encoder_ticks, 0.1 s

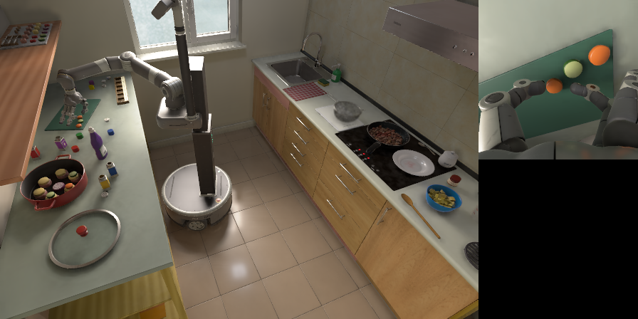R joints 42 77 81 75 -104 97 -65, 737 -43 35, 5 5 -100, 40 92 6, 42, tips 0 -34 157, 30 122 159, 0 31 160, -30 122 159. Torso joints 801. Base. Camera -294 1589 1122, -3 -73 -68, -100 4 0
2529,2925,2973,2902,862,3157,1305,42,0,-34,157,30,122,159,0,31,160,-30,122,159,801,0,0,2048

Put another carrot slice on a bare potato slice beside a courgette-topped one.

2501,2928,2941,2845,873,3184,1258,42,0,-34,157,30,125,156,0,31,159,-30,125,156,800,0,0,2048
